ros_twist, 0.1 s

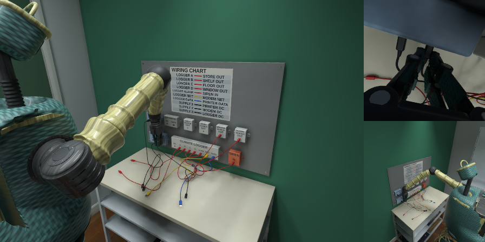R 845 131 125, 11 0 -99, 1 -100 0, 12. Camera -180 -747 766, 79 52 -34, 54 -84 -2

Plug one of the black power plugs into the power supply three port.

twist: {linear: {x: 0.000, y: 0.000, z: 0.000}, angular: {x: 0.00, y: -0.03, z: 0.03}}
gripper: {position: 0.022}
